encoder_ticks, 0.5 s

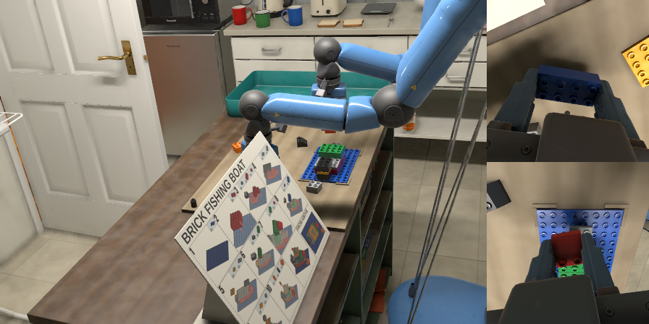R joints -18 0 113 0 -113 111, 407 -112 963, 0 -1 -100, -100 6 0, 31. L joints -6 25 73 0 -98 49, 582 166 929, 0 0 -100, 68 -73 0, 63. Torso joints 793. Base. Camera 405 1399 1657, 16 -87 -46, -99 -12 -11
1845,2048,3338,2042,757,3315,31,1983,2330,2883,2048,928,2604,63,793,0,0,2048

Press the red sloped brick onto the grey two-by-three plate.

1805,2026,3333,2046,786,3477,0,1983,2330,2885,2048,927,2603,53,793,0,0,2048
